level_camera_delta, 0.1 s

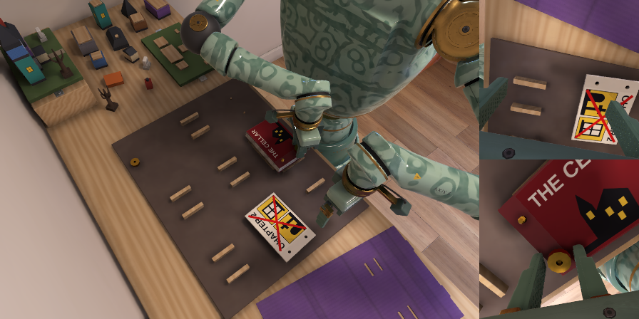R 159 770 490, 0 100 0, -17 0 99, 32. L 222 687 283, -1 100 0, -81 0 -58, 110. Base. Camera 823, 0 86 51, 100 0 0

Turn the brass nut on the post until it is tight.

R500500500500443500500 L500500500 B500500500
